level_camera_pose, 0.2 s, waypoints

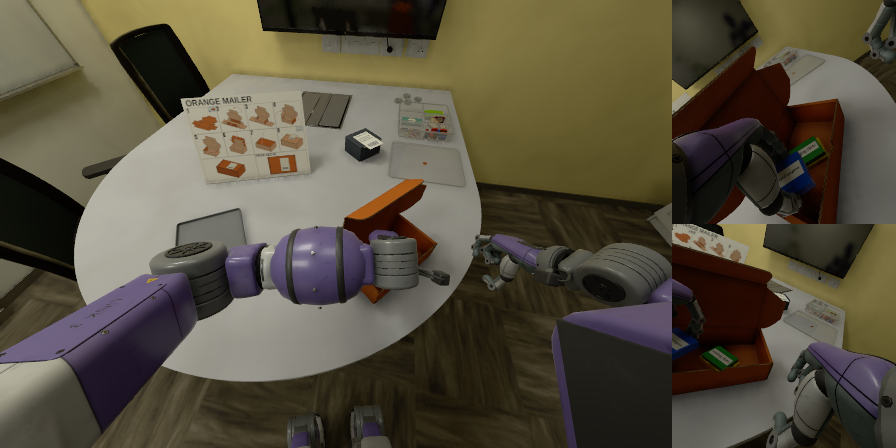R 328 471 239, -24 97 0, 0 0 100, 29, tips 16 17 107, 16 77 107, 6 43 74, -10 40 66. L 115 492 261, 0 100 0, -14 0 -99, 45, tips 15 -15 124, 24 -75 125, 7 -76 125, -10 -42 56. Base. Head -6 52. Camera 1362, 0 79 62, 100 0 0
R582618310476597500500500600029t500500500i500500500m500500500r500500500 L529623315500600500486500401045t500500500i500500500m500500500r500500500 B500500500 E500500

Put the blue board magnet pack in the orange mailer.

L536626326500600500485500401031t501488499i500507499m500506499r500501501 E500496
